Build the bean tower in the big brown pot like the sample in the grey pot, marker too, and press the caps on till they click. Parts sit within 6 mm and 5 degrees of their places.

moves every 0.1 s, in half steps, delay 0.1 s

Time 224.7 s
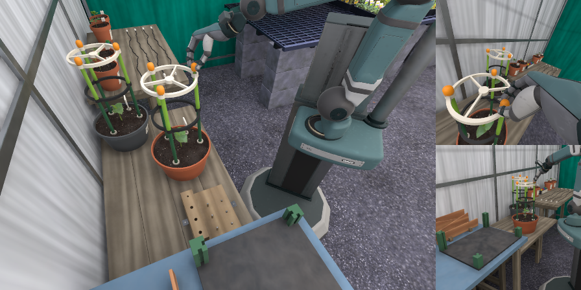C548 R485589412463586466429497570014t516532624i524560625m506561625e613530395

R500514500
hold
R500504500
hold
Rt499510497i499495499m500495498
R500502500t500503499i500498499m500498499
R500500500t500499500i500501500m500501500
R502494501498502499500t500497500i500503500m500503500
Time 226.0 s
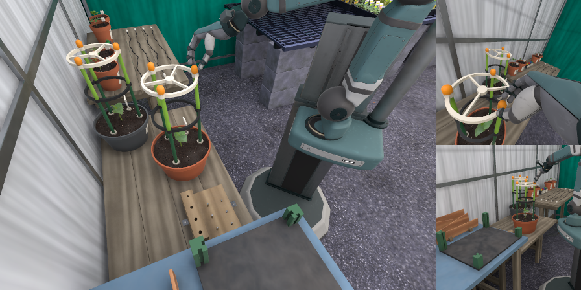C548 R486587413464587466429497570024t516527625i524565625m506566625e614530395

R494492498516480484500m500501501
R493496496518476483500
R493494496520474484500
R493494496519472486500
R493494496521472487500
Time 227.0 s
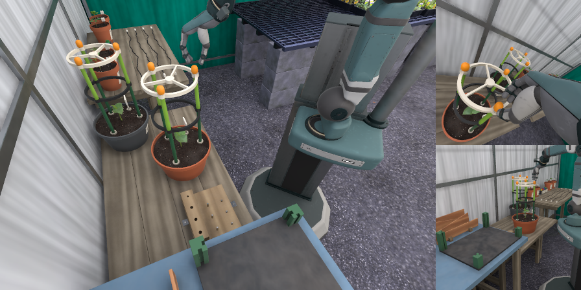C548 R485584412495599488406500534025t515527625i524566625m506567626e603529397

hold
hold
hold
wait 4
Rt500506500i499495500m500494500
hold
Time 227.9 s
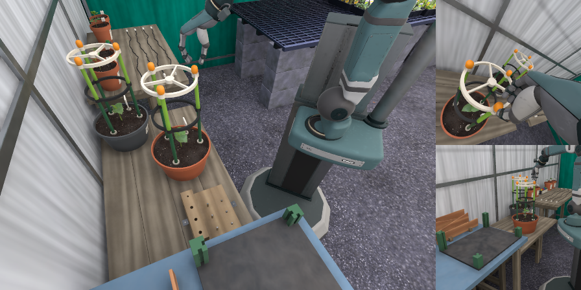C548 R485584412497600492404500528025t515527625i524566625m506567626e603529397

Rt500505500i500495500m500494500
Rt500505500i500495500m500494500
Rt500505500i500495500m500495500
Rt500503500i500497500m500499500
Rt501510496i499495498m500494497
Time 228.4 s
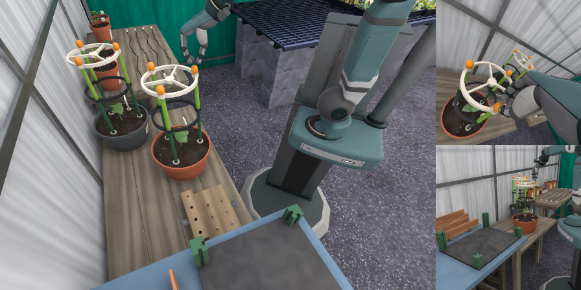C548 R485584412497600492404500528008t516535625i524558626m506557626e603529397

Rt500501500i500499500m500499500
R500504500t500509497i499496499m500495498
R500510500t501515494i499492497m500493496
R500516500t502520491i498490496m499490495
R500520500t499493502i501502501m500504502
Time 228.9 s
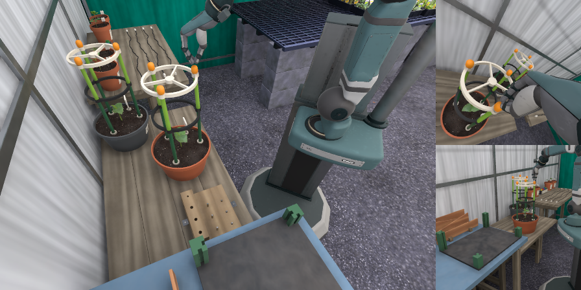C548 R485585412497600491404500528000t516545622i523553624m506552623e603529397

R499526502t499492503
R501530503
R498542503t499492503
R498550503t499490503i500501500
R498554503t498488504
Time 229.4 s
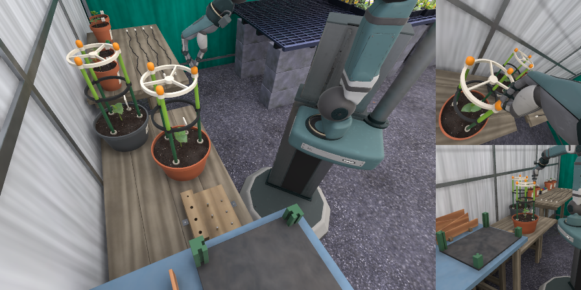C548 R485587413495600492404498529000t516545622i524556625m506555625e603529397

R499554502t498489504i499499500
Rt499496502i499496499m500497499
R493504500500500500500
Rt499496502
Rt499497501
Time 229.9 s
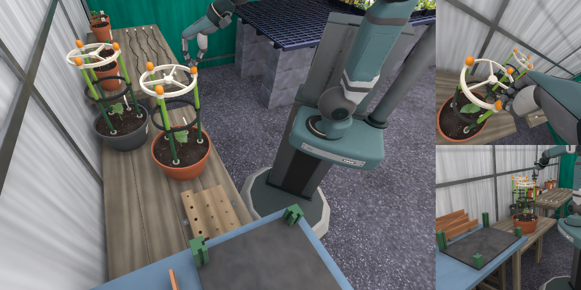C548 R485587413494600492404497529000t516545621i524556625m506555624e603529397

R502508501499500497500
hold
R499504502
hold
R500502500t500499501
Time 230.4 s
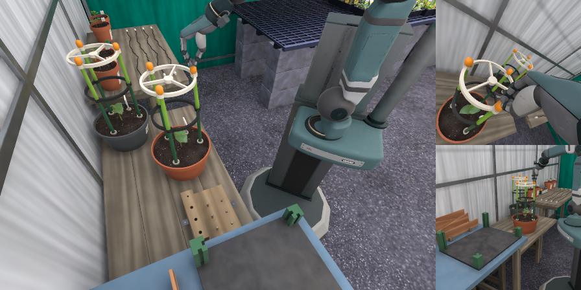C548 R484587413494600492404497529000t516544622i524555625m506554624e603529397

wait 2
R501498498
R504492498t499500500i499498499
R507486497t499494502i500501500m500502501
R507482497i500502501
R504486498
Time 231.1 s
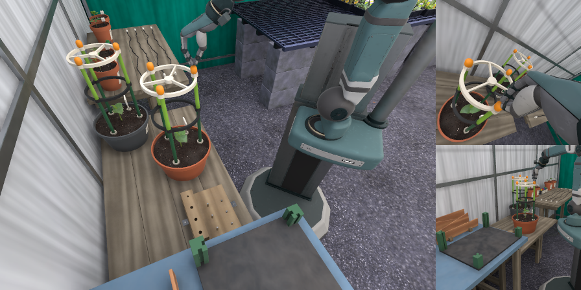C548 R485585413495600492404497529000t515543623i524554625m506554624e603529397

hold
hold
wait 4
R500488500t500491500i500508499m500509500
R501472503t500479500i500519499m500521500
R509458511498504499500t500478500i500521500m500522500
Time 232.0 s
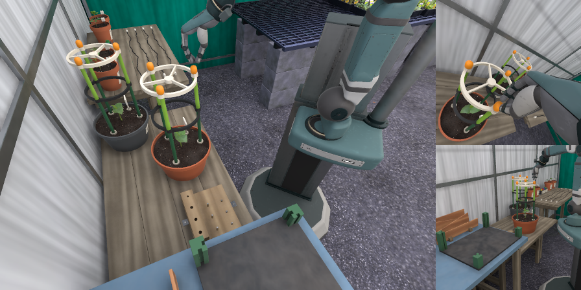C548 R485583412495600492404497529006t515536624i524558625m506558625e604529397

R519452522498508499500i500515500
R528450533499510497500
R534456539501510496500
R529468536501510496500
R521480526499508497500
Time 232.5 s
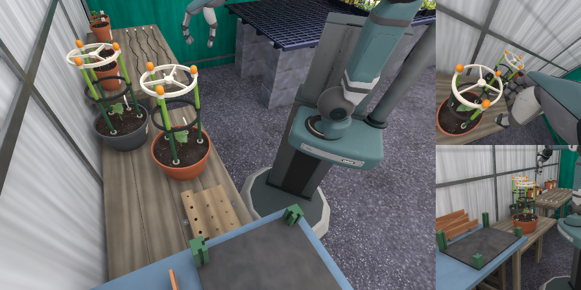C548 R490571418496600491406499535050t515515624i524579625m506580625e607529396

R512492515
hold
hold
hold
hold
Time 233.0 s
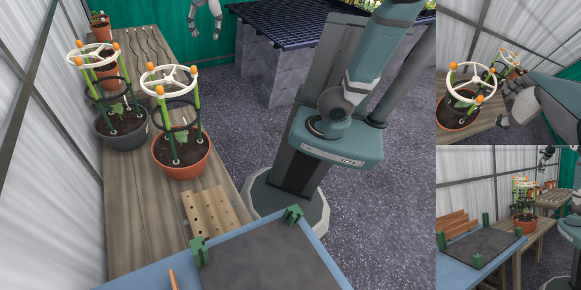C548 R493569422497600491408500538050t515514624i524579625m506580625e608529395

hold
hold
hold
hold
hold
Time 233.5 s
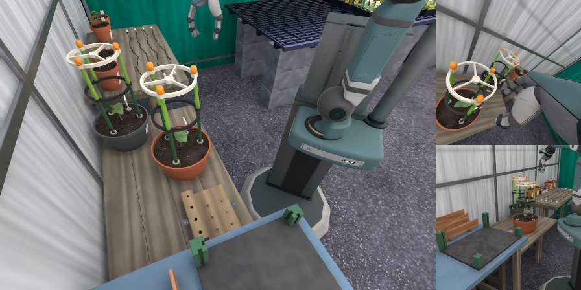C548 R493569422497600491408500538050t515514624i524579625m506580625e608529395

hold
hold
hold
hold
hold
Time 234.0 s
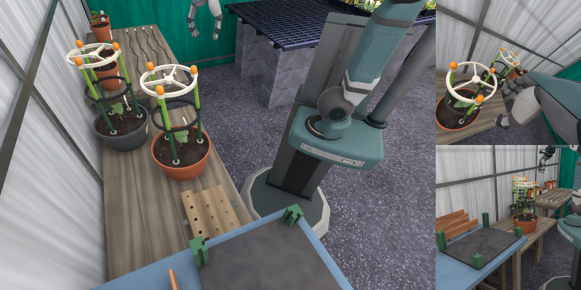C548 R493569422497600491408500538050t515514624i524579625m506580625e608529395

done
